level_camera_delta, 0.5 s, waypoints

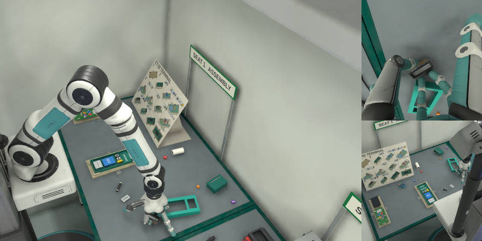R -27 1153 769, 0 100 1, 45 -1 89, 35, tips 0 -26 147, 111 -36 131, 15 21 147, -15 21 147, -109 -35 132. Base. Camera 1182, 5 64 77, 100 -7 0

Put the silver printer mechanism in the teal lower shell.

R500503500500500500488t500507500i502499498m496494500r504493500l497499497 B500500500
